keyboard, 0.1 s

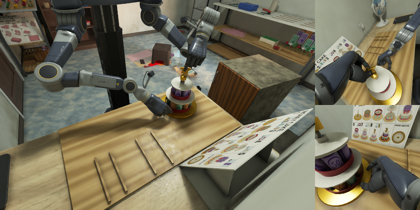R 77 563 570, 48 77 42, 66 0 -75, 28, tips 15 17 125, 15 76 126, 7 44 74, -10 40 66, -22 39 59. L 150 357 632, -23 97 -4, 21 9 97, 0, tips 17 -40 123, 17 -54 124, 7 -45 63, -10 -43 56, -22 -42 51. Base. Camera 607, 3 69 73, 100 -5 0

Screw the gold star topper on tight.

R> x1 L> f2
